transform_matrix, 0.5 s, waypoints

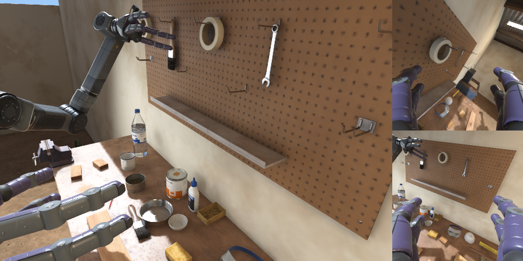R 566 -93 606, 40 91 -7, 89 -37 25, 151, tips 22 -87 176, 22 87 176, -22 87 176, -22 -87 176. L 454 604 783, 94 -33 -7, -26 -86 43, 151, tips 22 88 176, 22 -88 176, -22 -88 176, -22 88 176. Camera 778 -335 834, -17 90 -41, 98 19 2
right matrix: -0.205 0.892 0.403 0.566 0.165 -0.374 0.913 -0.093 0.965 0.253 -0.070 0.606; gripper: 0.151; thumb: 0.022 -0.087 0.176; index: 0.022 0.087 0.176; middle: -0.022 0.087 0.176; ring: -0.022 -0.087 0.176
left matrix: 0.202 -0.265 0.943 0.454 0.391 -0.861 -0.326 0.604 0.898 0.435 -0.070 0.783; gripper: 0.151; thumb: 0.022 0.088 0.176; index: 0.022 -0.088 0.176; middle: -0.022 -0.088 0.176; ring: -0.022 0.088 0.176

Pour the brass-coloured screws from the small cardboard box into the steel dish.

right matrix: -0.205 0.892 0.403 0.567 0.165 -0.375 0.912 -0.093 0.965 0.253 -0.071 0.606
left matrix: 0.201 -0.266 0.943 0.476 0.392 -0.860 -0.326 0.567 0.898 0.435 -0.069 0.768; gripper: 0.128; thumb: 0.022 0.073 0.176; index: 0.022 -0.071 0.176; middle: -0.022 -0.071 0.176; ring: -0.022 0.071 0.176
